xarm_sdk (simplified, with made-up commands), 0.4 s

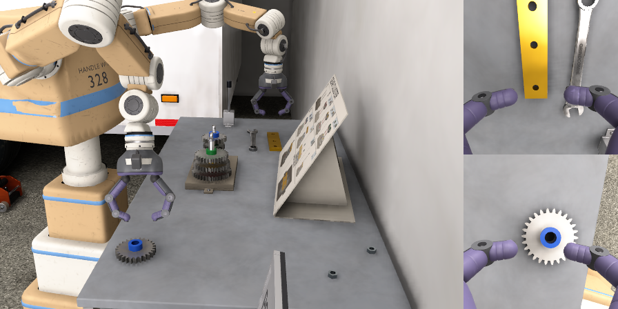R 320 -361 71, 10 -36 -93, -97 -26 0, 43, tips 0 -30 130, 0 29 130. L 494 385 92, 0 0 -100, -98 -21 0, 43, tips 0 30 130, 0 -30 130. Base. Camera 676 -1191 562, -18 91 -36, 98 20 1
right.set_servo_cartesian([320.3, -361.1, 71.2, -179.9, -21.8, -75.1])
right.set_gripper_position(287)
right.move_thumb(0.0, -29.8, 130.2)
right.move_index(0.0, 29.3, 130.5)
left.set_servo_cartesian([494.0, 385.3, 91.7, -179.8, -0.1, -78.0])
left.set_gripper_position(289)
left.move_thumb(0.0, 29.9, 129.9)
left.move_index(0.0, -29.5, 130.3)
base.move(0.0, 0.0, 0.0)

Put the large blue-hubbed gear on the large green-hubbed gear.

right.set_servo_cartesian([320.6, -360.1, 71.3, -179.9, -21.8, -75.1])
right.set_gripper_position(288)
right.move_thumb(0.0, -30.6, 130.4)
right.move_index(0.0, 29.4, 131.0)
left.set_servo_cartesian([494.0, 386.3, 91.7, -179.7, -0.1, -78.0])
left.set_gripper_position(287)
left.move_thumb(0.0, 29.8, 129.9)
left.move_index(0.0, -29.9, 130.1)
base.move(1.0, -1.0, -2.1)
